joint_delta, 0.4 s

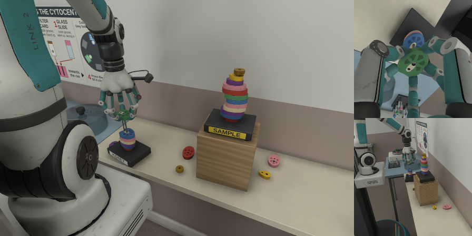R joints -24 -2 132 0 50 -127, 391 148 179, 0 -1 -100, -88 48 0, 45, tips 0 -27 146, 34 -10 146, 17 23 146, -20 29 146, -33 -11 146. Torso joints 637. Camera -78 -296 523, 76 40 -51, 45 -89 -3

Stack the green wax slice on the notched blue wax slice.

R501506505500489500485t500512495i484508493m490485492r509484493l515508494
